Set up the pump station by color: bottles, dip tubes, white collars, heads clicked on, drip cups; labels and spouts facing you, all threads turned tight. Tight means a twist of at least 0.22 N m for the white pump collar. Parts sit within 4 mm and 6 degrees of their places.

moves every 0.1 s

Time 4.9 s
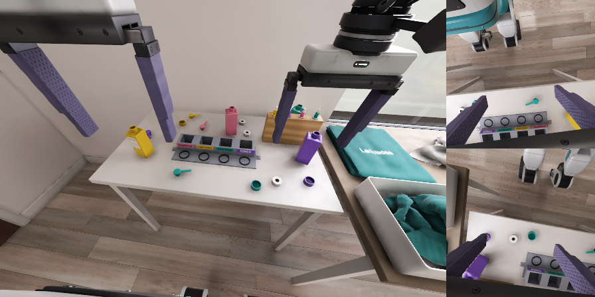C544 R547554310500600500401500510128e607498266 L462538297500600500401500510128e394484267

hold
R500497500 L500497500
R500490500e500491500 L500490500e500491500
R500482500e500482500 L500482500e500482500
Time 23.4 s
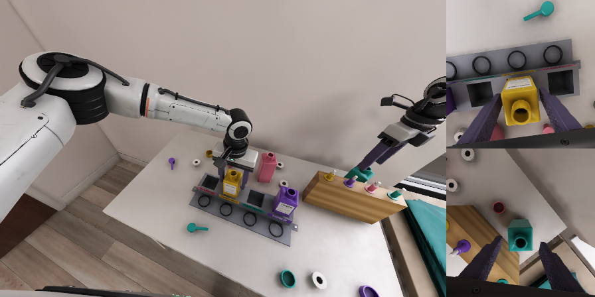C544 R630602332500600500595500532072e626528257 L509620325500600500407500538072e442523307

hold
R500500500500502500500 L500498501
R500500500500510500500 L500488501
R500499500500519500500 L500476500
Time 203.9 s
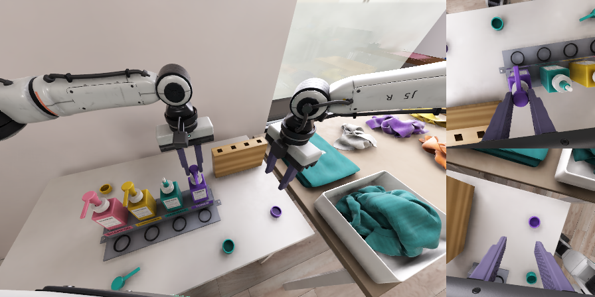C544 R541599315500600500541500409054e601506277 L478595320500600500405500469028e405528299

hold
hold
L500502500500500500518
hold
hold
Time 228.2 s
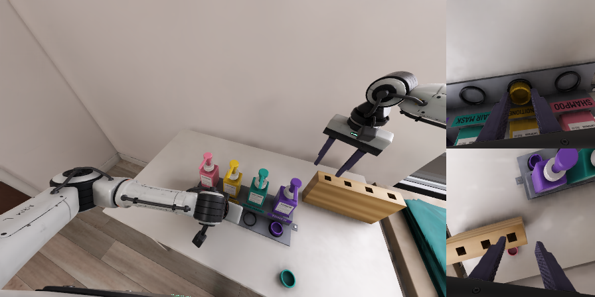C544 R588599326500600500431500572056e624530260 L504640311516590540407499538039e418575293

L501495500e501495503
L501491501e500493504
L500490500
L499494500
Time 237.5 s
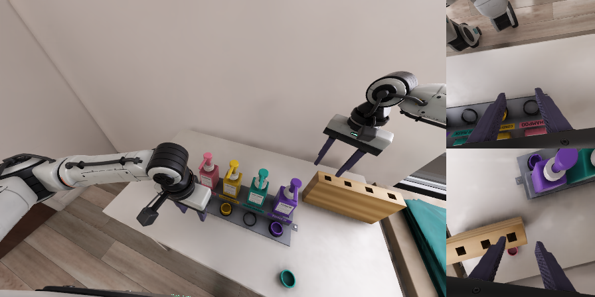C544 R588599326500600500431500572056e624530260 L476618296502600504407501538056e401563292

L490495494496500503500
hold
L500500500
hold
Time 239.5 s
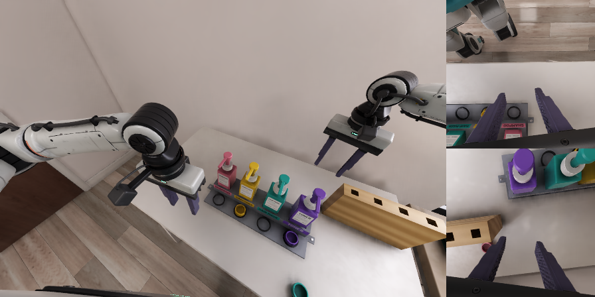C544 R588599325500600500431500572056e624530260 L474597294500600501408499538056e400546296

Re500498500 L500449500e501453504
L500460500499500500500e500465501
L500474499
L501487500
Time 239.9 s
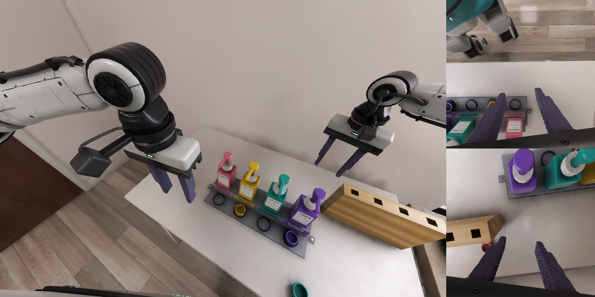C544 R588599326500600500431500572056e624530260 L474581294500600500408500538056e401531297

hold
L500500500
hold
B500500499
B500500493
B500500480
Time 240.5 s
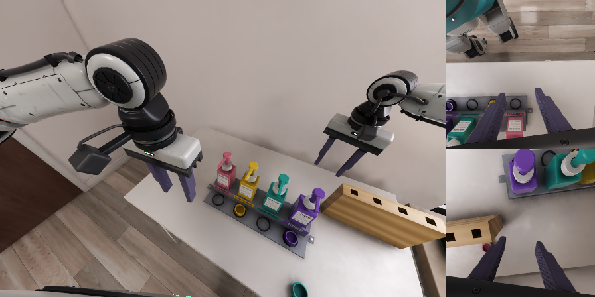C544 R588599326500600500431500572056e625530260 L474581294500600500408500538056e401530297

R501500499 B500500466
L501500500 B500500454
B500500444
R501500500 B500500436
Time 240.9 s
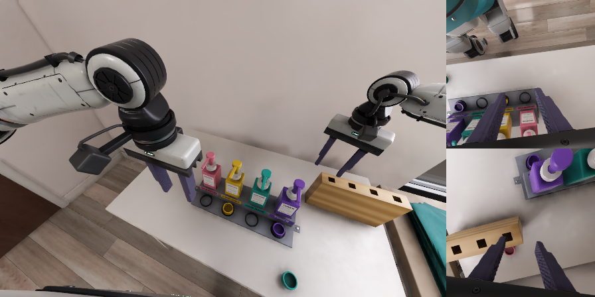C544 R588599325500600500431500572056e625530260 L474581294500600500408500538056e401531297

L501500500 B500500431
B500500428
B500500429
B500500433
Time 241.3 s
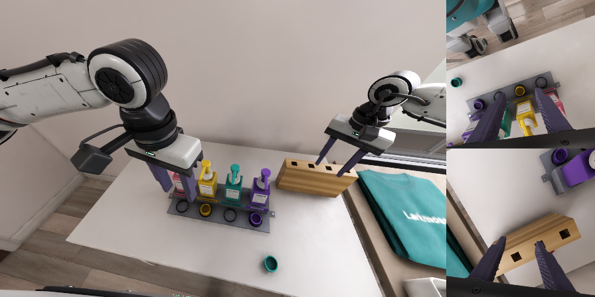C544 R588599325500600500431500572056e625530259 L474581294500600500408500538056e401531297

B500500439
B500500447
B500500458
R499500500 L499500500 B500500471
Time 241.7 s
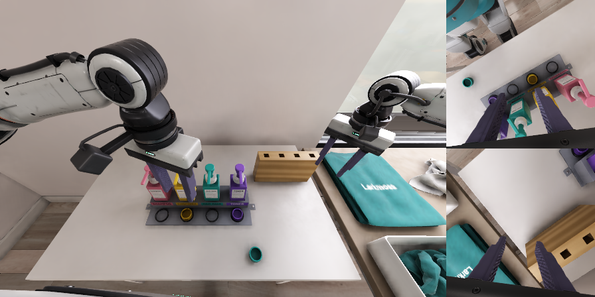C544 R588599325500600500431500572056e625530258 L474581294500600500408500538056e402530299

B500500485
R498500501 L498500500
L499500500
hold
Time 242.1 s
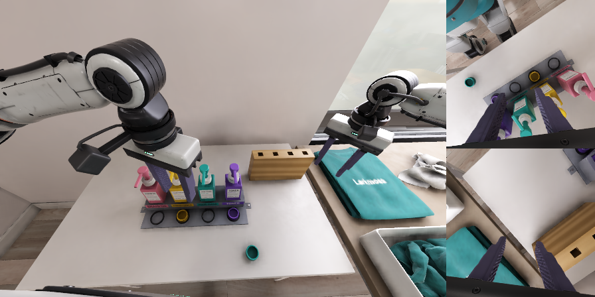C544 R588599326500600500431500572056e625530260 L474581294500600500408500538056e401531297

hold
hold
L508504497502507499500
L519509494504515498500
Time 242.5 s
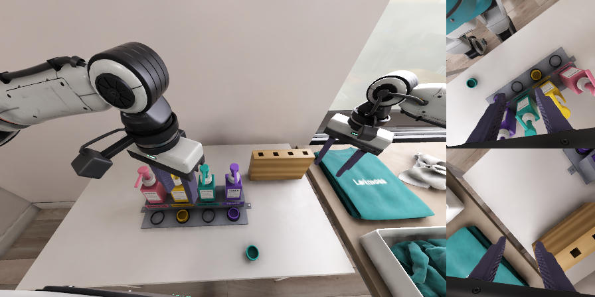C544 R588599325500600500431500572056e625530260 L475582294501600501409500542056e402531298

L532518490507524496500
L542526487509531493500
L546533484508534492500
L547537483507534491500
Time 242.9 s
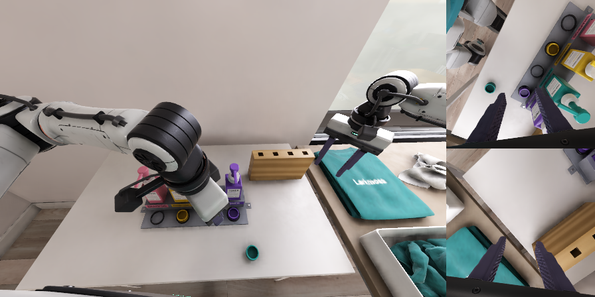C544 R588599326500600500431500572056e624530260 L495595287514598510441500581056e414538303

L545540484506533490500
L543542484505531489500
L541544483503530489500e510531497
L539546484502529490500
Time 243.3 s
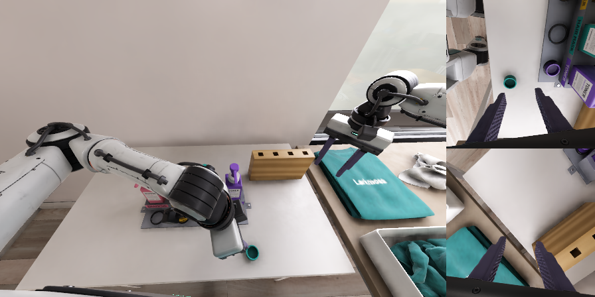C544 R588599325500600500431500572056e624530260 L514614279533594505485500599056e421552304

L534548486501526491500
L528548487500521492500
L518540492500513495500
L508530497500506497500
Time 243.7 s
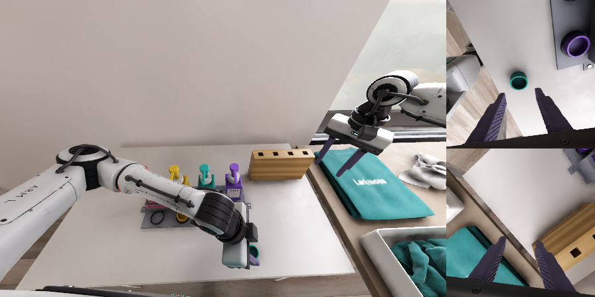C544 R588599325500600500431500572056e624530260 L524632274541591495512500599056e425564301

L502516500
hold
L500501500500500500500
L500500500
hold
L500501500
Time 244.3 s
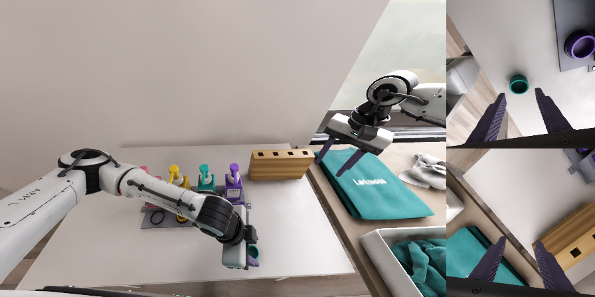C544 R588599325500600500431500572056e624530260 L525635275542591495513500599056e425566300

L500507500
L500513500
L500514499
L500513499
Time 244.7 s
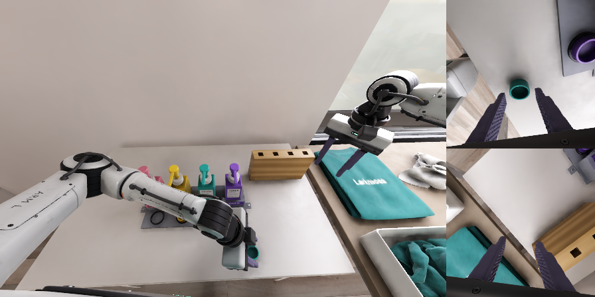C544 R588599325500600500431500572056e624530260 L525639274542591495513500599056e425569299

L500508500
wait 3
L500500500500500500480
hold
hold
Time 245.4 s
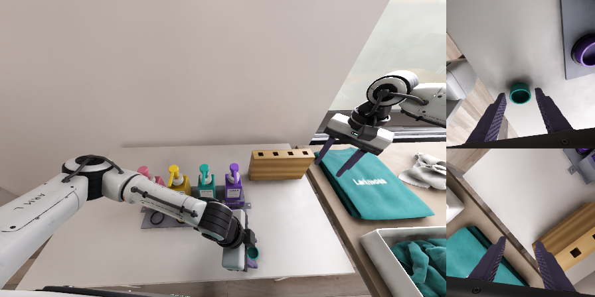C544 R588599325500600500431500572056e624530260 L525642274542591495513500599056e425570298

hold
hold
hold
L499494500
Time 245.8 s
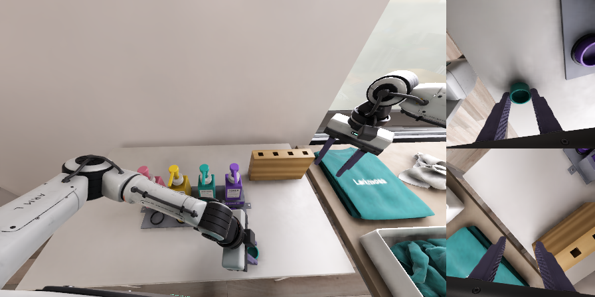C544 R588599325500600500431500572056e624530260 L525641274542591495513500599039e425570298

L498484501500498500496
L492474506500491502500e495487505
L481467512500480504500e491485504
L472465517499470505500e487487502
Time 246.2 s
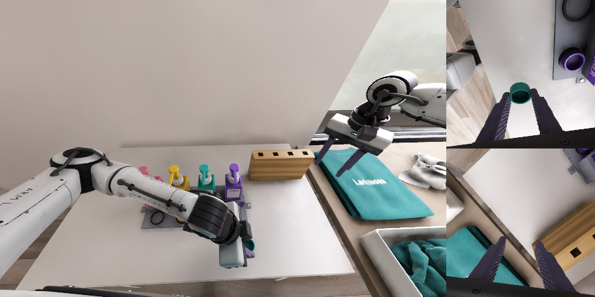C544 R588599325500600500431500572056e624530260 L519629278539592503491500600039e422565300

L467466521499464505500e488489501
L465471523498461506500e491491501
L466477524497459505500e494492501
L469486522497459505500
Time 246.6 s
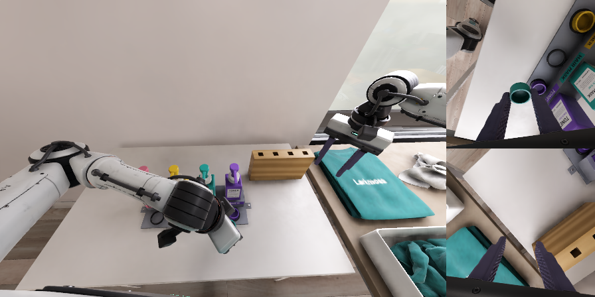C544 R588599325500600500431500572056e624530260 L504617288525595520436501577039e417561300

L472496519496460505500
L475509518498460503500
L475523519503460500500
L476532521508464498500
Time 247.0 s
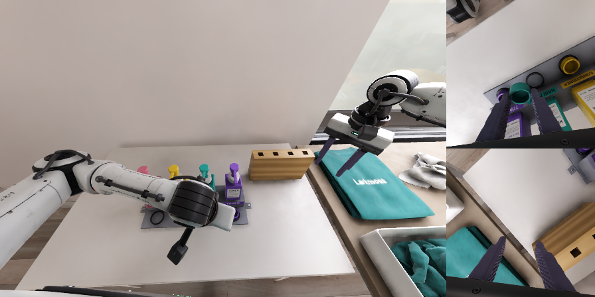C544 R588598325500600500431500572056e624530260 L492623297507595530403499526039e416565298

L478536521511469498500
L483533519510477498500e497517489
L491523516506487499500
L496513511503495500500
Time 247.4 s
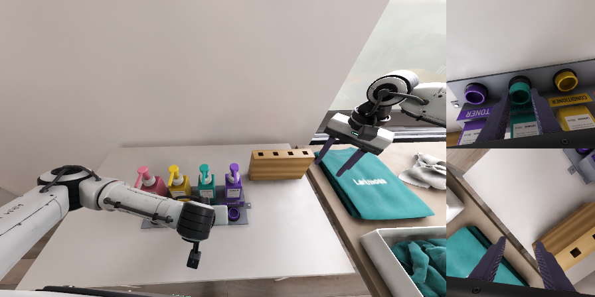C544 R588598325500600500431500572056e624530260 L486636305498591542400500497039e414573293

hold
hold
L500500500
hold
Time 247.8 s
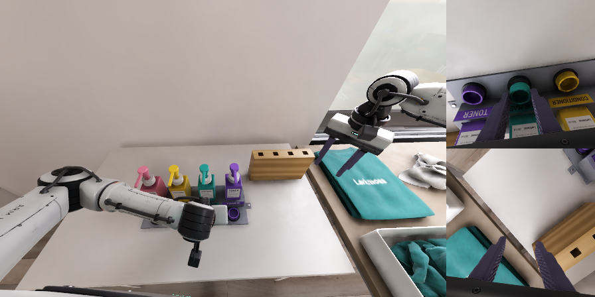C544 R588598325500600500431500572056e624530260 L486636305498590543400500497039e414574293

L500502500
L500506500
L500509500
L501509500
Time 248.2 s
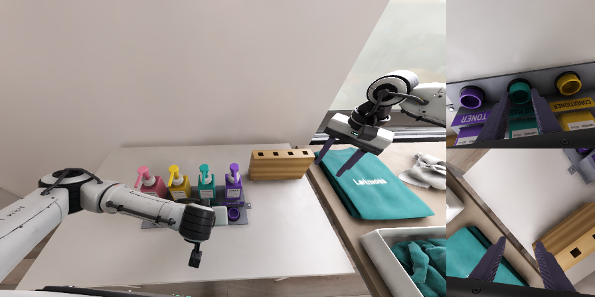C544 R588598325500600500431500572056e624530260 L486639305498590543400500497039e414574292

L501506500
hold
hold
L500501500500500500517
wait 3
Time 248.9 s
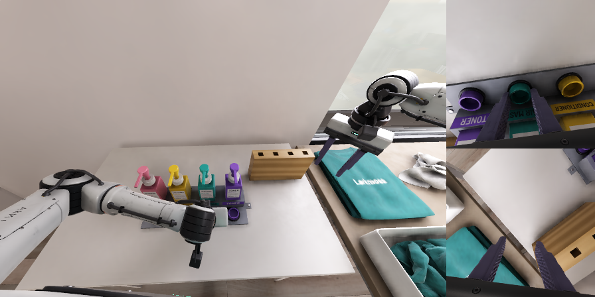C544 R588598326500600500431500572056e624530260 L486640305498590543400500497045e414575292

hold
L500500500
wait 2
L500489497
L499475493499500500500
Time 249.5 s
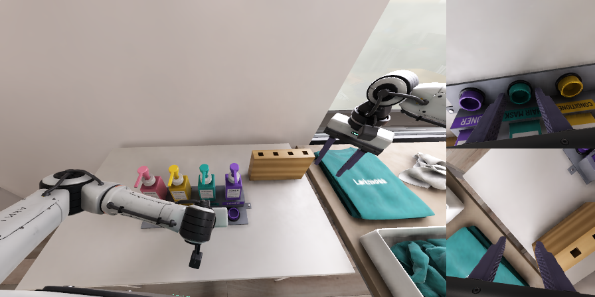C544 R588598325500600500431500572056e624530260 L486638305498590543400500497056e414575292

L495462490497500500500e497486507
L489453489494500500500e492476510
L481452489490500500500e482457513
L473454490486500500500e470447508
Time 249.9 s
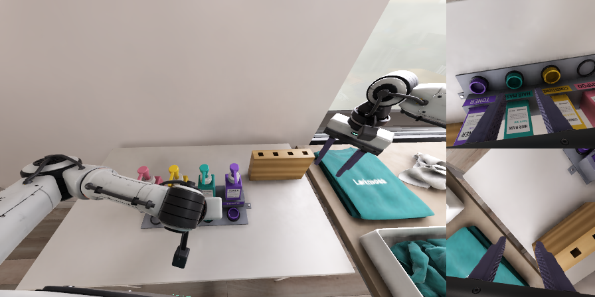C544 R588599325500600500431500572056e624530260 L481620300499594534400500497056e410563296

L467455491483499500500e461455495
L465457492481499500500e461466486
L464458493482500499500
L464457495485500499500
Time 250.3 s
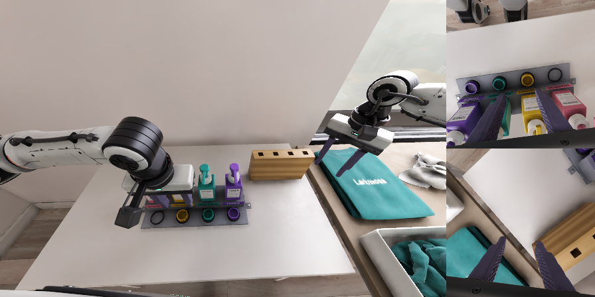C544 R588599325500600500431500572056e624530260 L468602297500599512400500497056e393547291

L464455498489500500500e471466478
Re500500500 L466454500493500501500e476466479
Re500501501 L468454502e480469478
L471456503e483475480
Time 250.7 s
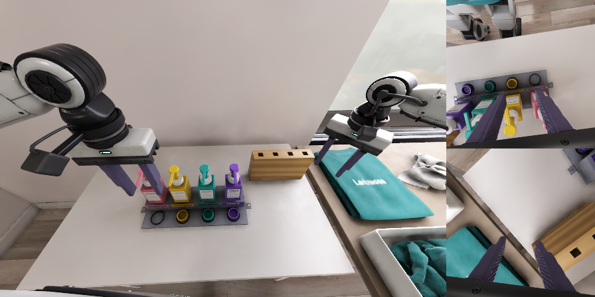C544 R588599325500600500431500572056e624531260 L451580296500600498400500497056e381533281

L478465503501500500500e489482484
L485477503502500500500e492486487
L493489502e496490493
L498497500e500496499
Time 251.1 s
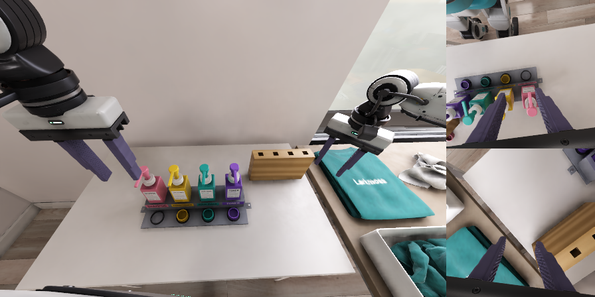C544 R588598326500600500431500572056e624530260 L444568297501600500400501497056e377526275

hold
hold
B500500501
B500500508
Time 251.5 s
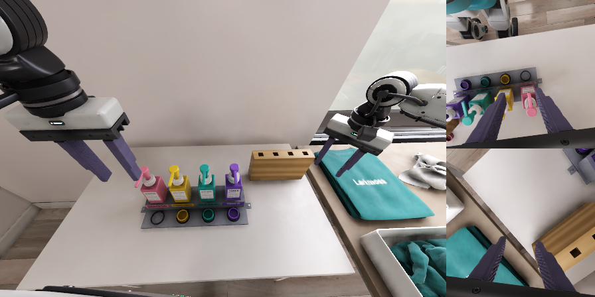C544 R588599325500600500431500572056e625531260 L444569297500600500400500497056e377527275

B500500520
R499500501 B500500534
R498500501 B500500546
L499500500 B500500556
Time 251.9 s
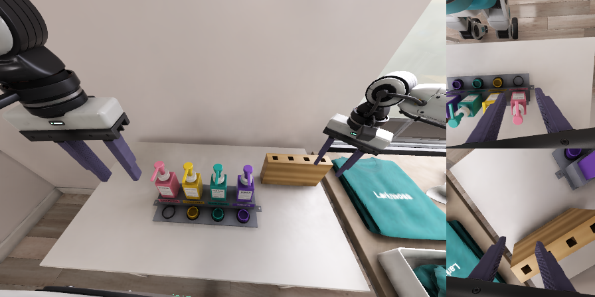C544 R587599326500600500431500572056e624531260 L444569297500600500400500497056e377527275

B500500564
L499500499 B500500570
R499500500 B500500572
B500500571
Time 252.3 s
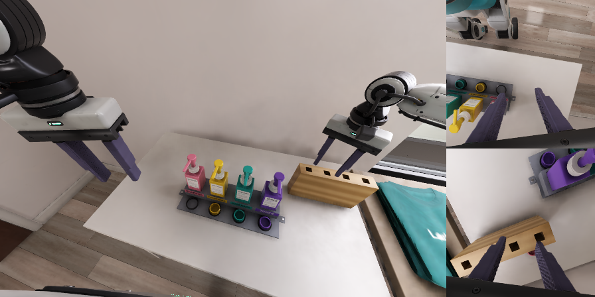C544 R587599326500600500431500572056e626531257 L444569297500600500400500497056e378527278

B500500567
B500500561
B500500552
R501499500 B500500541
